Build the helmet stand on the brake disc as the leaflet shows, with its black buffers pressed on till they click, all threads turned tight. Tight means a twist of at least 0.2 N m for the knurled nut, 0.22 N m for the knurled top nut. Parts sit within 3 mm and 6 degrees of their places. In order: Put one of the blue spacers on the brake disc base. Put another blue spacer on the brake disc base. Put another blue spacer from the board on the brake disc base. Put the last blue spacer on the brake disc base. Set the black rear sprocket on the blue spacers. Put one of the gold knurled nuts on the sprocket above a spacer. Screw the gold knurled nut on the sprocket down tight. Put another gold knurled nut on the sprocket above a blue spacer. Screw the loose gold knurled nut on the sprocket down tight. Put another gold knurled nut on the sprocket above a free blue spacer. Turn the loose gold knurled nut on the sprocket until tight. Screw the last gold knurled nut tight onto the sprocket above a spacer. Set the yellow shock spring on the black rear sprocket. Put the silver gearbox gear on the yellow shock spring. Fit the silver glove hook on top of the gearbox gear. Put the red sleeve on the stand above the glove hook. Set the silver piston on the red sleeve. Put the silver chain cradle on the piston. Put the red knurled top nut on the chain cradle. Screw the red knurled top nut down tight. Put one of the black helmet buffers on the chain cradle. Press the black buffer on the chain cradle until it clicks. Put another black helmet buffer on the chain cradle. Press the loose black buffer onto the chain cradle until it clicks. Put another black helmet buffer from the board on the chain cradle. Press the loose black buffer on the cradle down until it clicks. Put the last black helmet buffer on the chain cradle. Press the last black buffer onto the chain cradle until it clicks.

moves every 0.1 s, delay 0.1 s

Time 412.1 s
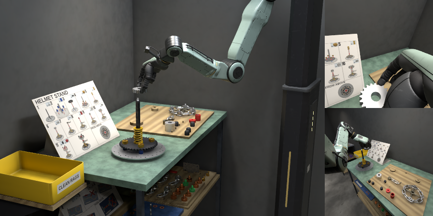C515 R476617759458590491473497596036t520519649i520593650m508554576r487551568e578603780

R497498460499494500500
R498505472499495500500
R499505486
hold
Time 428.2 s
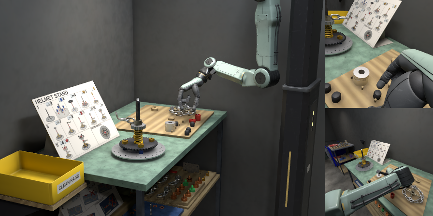C515 R534660832497591458400493494025t519525649i520587650m508552590r487548580e623614798

R528515541499498497500
R521518532
R513518521
R506511510
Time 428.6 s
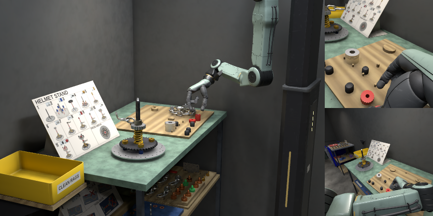C515 R545667849499590457400495492025t519525649i520587650m508552590r487548580e617614805

hold
hold
R499509500501500499500t500501500
R499517501t500504500i500497500
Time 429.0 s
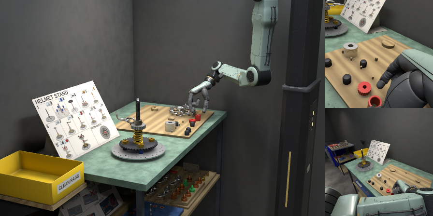C515 R547670851500590457400496492025t519525649i520587650m508552590r487548580e616614807

R500519501t500508500i500493500
R500516500t500510500i501490500
R500509500t500501500i500499500
R500503500t501506499i501494499m500500498r500500498
